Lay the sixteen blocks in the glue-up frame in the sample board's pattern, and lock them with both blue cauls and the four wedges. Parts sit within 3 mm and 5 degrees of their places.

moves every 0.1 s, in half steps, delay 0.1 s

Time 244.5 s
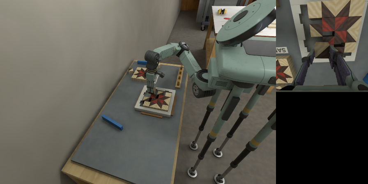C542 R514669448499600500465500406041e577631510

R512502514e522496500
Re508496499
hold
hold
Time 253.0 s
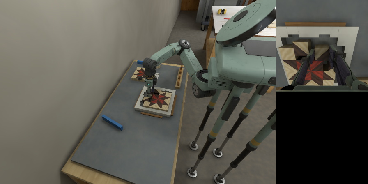C542 R509680445500600500533500595041e574626507

R500502500500500500505
hold
hold
hold
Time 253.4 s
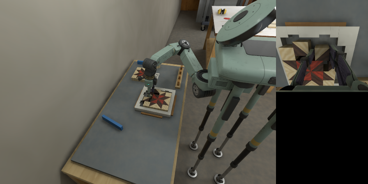C542 R509680445500600500533500595046e574626507

hold
R501476502
R503456507500496500508
R507460527500482500500
R514478555500464500500
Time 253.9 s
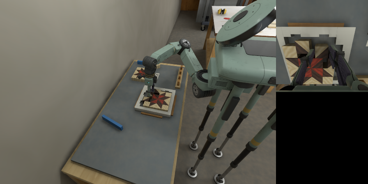C542 R509677445500600500532500595046e575624507

R521492591500444500500
R528498618500428500500e584546527
R531500630500422500500e596520513
R532500632502420499500e595500501
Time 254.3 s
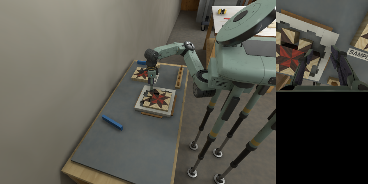C542 R513673463500600500494500600054e587632512

R531500636502416499500e588496495
R530502634502416499500e574490490
R532500632502416499500e562488488
R532500634502416499500e547504494
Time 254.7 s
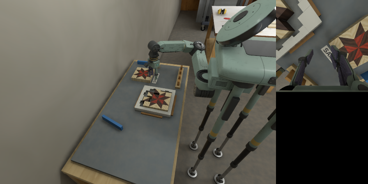C542 R520673491500600499439501579054e606633511

R530500634503418501500e535504495
R531504636503416501500e526506496
R530508634502416499500e516500496
R529514631502418499500e503508501
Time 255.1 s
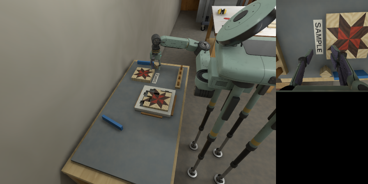C542 R526673520500600499404500529054e614633510

R528520622503424501500e494516507
R524524607503434501500e491504504
R517518573504454499500e491492499
R508510542504474499500e495492498
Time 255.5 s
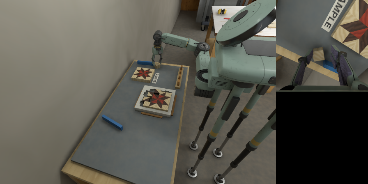C542 R532677546500600498403499475054e613636511

R500504515503490501500e498500501
hold
hold
hold
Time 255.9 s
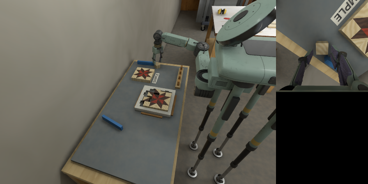C542 R533678551500600499407499463054e612635511

hold
R500518500
R500534500502498499496
R500532500
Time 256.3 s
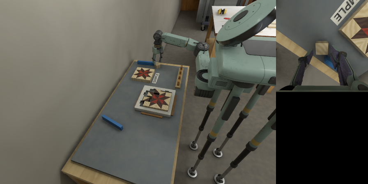C542 R533680551500600500407500463054e613636511

R500518500500500500479
hold
hold
hold
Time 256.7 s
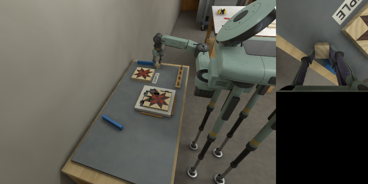C542 R533684551500600500407500463042e613638512

R496472489500502500500
R492444471500506500500
R481418432500514500500
R474418398500522500500
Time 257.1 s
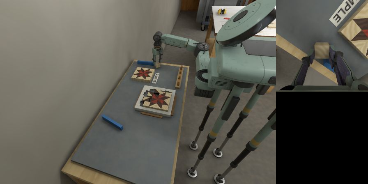C542 R532678548500600500406500465041e613635511

R466442372500528500500
R463474355497532499500
R462496353497532499500
R462500352497532499500e475492502
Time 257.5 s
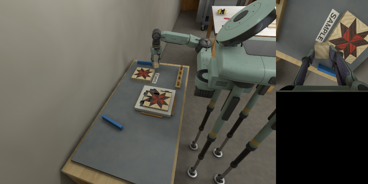C542 R527667527500600502402500480041e613625508

R461500350498532501500
R461502354496532501500e450494505
R460504352496532501500e438492506
R462508353498532501500e423498507
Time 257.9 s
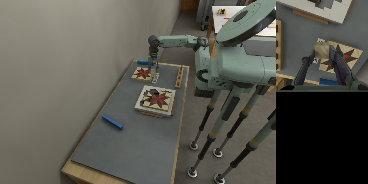C542 R519667492500600501400500507041e606622507

R463510360498530501500e413498503
R468512379498526501500e409514504
R478508414498518501500e430516502
R487506451498510501500
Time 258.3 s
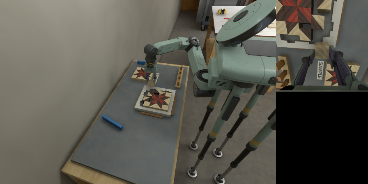C542 R512668464500600501404500528041e589622508

R494502481
hold
R500500500
hold
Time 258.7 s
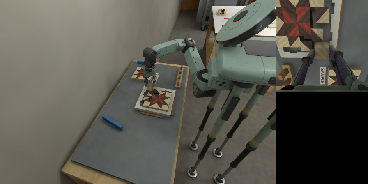C542 R510669457500600501405500532041e584622508

R500504500
R499520498
R499536496498502501500
R496528489
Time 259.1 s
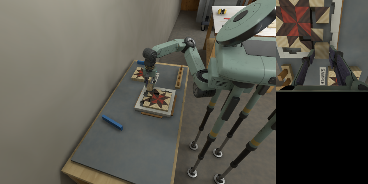C542 R510671457500600500405500532041e583623508

R494510481
R494500479
R493500483
R496500489
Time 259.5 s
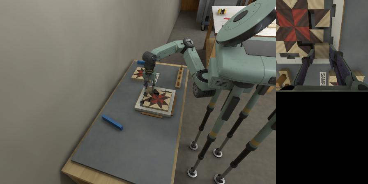C542 R509674454500600500406500533041e581624508

R498500494
R499504498
R499512498
R499520498
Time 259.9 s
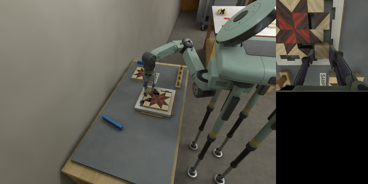C542 R508675453500600500406500533041e580623508

R499524498
R500520500
R500514500
R500508500
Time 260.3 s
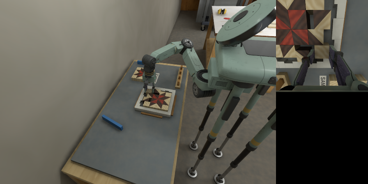C542 R508679452500600500405500533041e579625508

R500504500500500500510
R500502500500500500505
hold
R500500500
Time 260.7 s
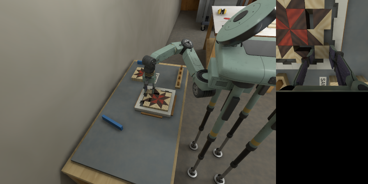C542 R508680452500600500405500533045e579626508

hold
hold
R499476498
R493454494500496500486
R475458476500484500500
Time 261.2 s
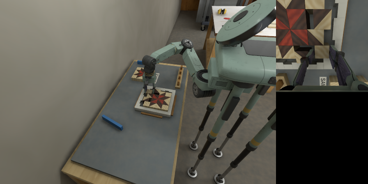C542 R508679452500600500406500533046e579625508

R450478456500472500500
R421494428499458498500
R401500410500446500500
R392502399501438502500
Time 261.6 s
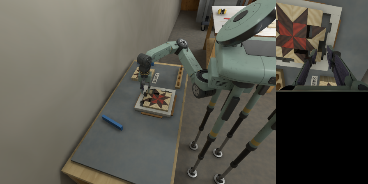C542 R498673443500600499401501514032e565623503

R389500396501436502500
R389500396501438502500
R389502396501438502500
R386510395499436503500
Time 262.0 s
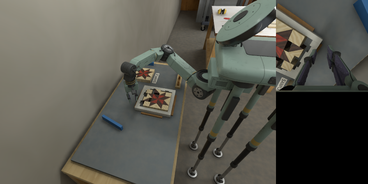C542 R476672422501600500405501469032e537625487

R390516398499438503500
R397522406499442503500
R408524416500448504500
R433520441500462504500
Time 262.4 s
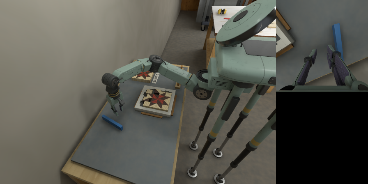C542 R453675400502600500428501431032e516631461

R463512467501478504500
R485506491
hold
R498502501
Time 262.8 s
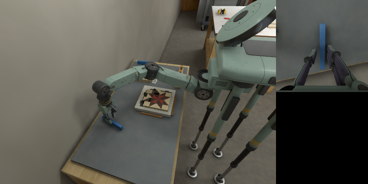C542 R444678391501600501442501419032e511634449

R500500500498500501500
R500502500
R500514500
R499528498500500500496
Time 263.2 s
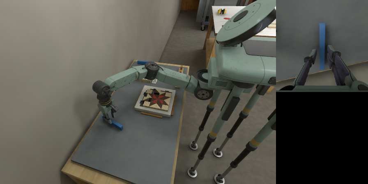C542 R444678391500600500442500419032e511634449

R499528498
R500518500500500500478
hold
hold
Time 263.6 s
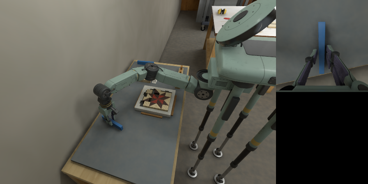C542 R444683391500600500442500419025e510636450

R500498500
hold
hold
hold
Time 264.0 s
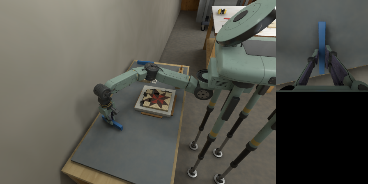C542 R444683391500600500442500419017e510636450

R507478506500504500500
R517454515500512500500
R541428537500528500500
R564420558500546500500
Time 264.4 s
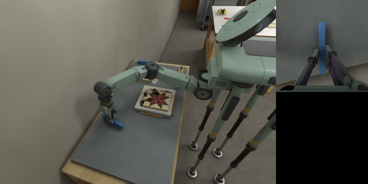C542 R445679392500600500439500421017e512634452

R583438579500560500500
R596464589499568498500
R603486596499572496500e592466610
R603496594499572496500e599470600
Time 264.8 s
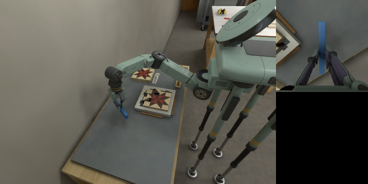C542 R461666408498600500412499452017e524625471

R602502593499572496500e604480592
R601506591499572498500e598508588
R592510584501566497500e591518576
R579512572500556496500
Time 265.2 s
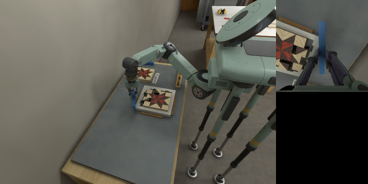C542 R480666425499600499400499496017e546621492

R551510546499538496500
R528506526499520498500
R510502509
R503500503502502499500
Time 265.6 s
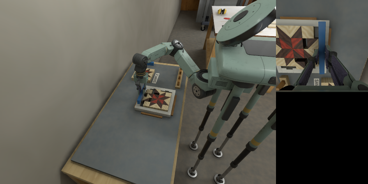C542 R494668438499600499405499531017e559623501

R500500500
hold
hold
hold
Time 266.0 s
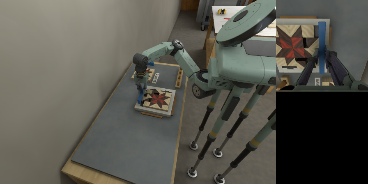C542 R495668439500600500405500532017e559622501

R501520502
R503536501
R512530497497500499500
R519510493
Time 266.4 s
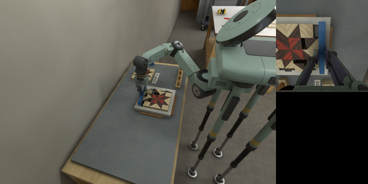C542 R495673439500600500405500532017e559624501

R523500493
R519498494
R511500496
R506500498
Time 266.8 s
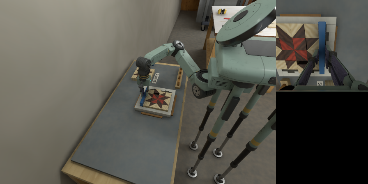C542 R499674438500600499405500532017e562625503

R500498500498500501500
R497498503494500502500
R496502506493500503500
R498508505494500502500
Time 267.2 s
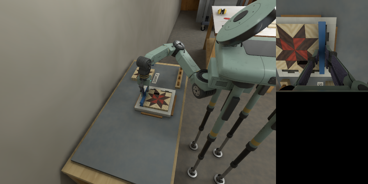C542 R499673438499600497405500532017e562626503

R500506504496500501500
R500504506497500499500
R498506505496500491500
R493512503496500480500
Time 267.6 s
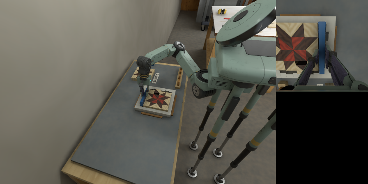C542 R499675439499600494405501532017e564628505

R488514503494498470500
R487514501494498464500
R489514500494500464500
R491512499497500471500
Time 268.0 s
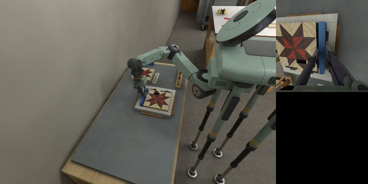C542 R497678439522597489408524531017e555630502

R496508500497500482500
R498504501499500492500
R500502500
hold
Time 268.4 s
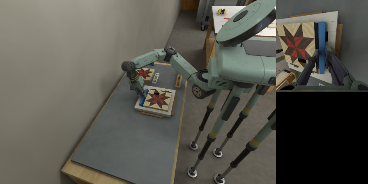C542 R496679440534593488412536531017e549633499

hold
hold
R500500500500500500510
R500500500499500498509
hold
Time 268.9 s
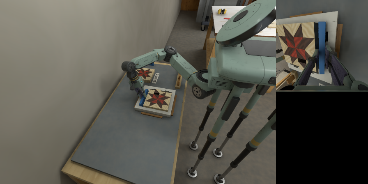C542 R496679439533593488412535531019e549633499

hold
R500490500501500504500
R500472500501500508500
R498468501506500521506
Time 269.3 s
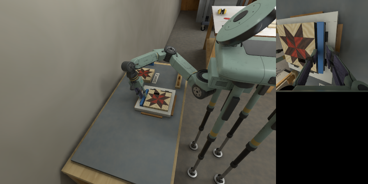C542 R496679439533594488412535531026e549632499

R496482501515500542500
R496494501519500546500
R498498501514500535500
R498500501506500521500
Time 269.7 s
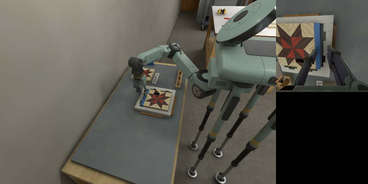C542 R495674440509599497406510533032e557626501

R498500501502500510500
hold
hold
hold
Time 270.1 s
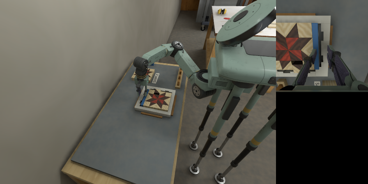C542 R495674440500600500406500533032e560625502

B499499500
B496494500
B493487500
B489480499
B485474499
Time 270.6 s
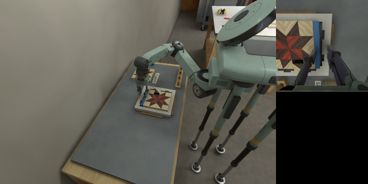C542 R497674441500600500406500533032e562625504

B481469499
B479465500
B477461499
B477460499
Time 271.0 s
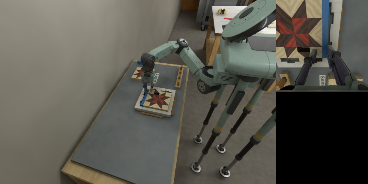C542 R508674451500600500406500533032e573625514

B476458499
B477460499
B478462499
B479465499
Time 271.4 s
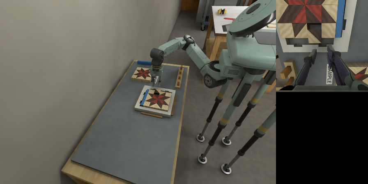C542 R522674464500600500406500533032e589625527

B482469499
B485474500
B488480500
B492486500
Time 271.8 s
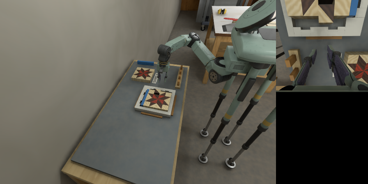C542 R536674476500600499406500534032e601625538

B496493499
hold
hold
hold
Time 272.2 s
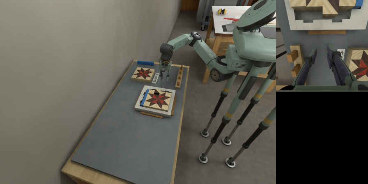C542 R539674479500600499406500534032e605625541

hold
R499498503
R496490510500506500500
R491484525500514500500
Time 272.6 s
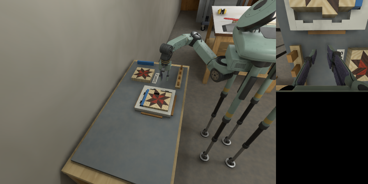C542 R539674479500600500406500534032e605625541

R479486560500530500500
R465494596500546500500
R457500623500560500500
R452502633500566500500
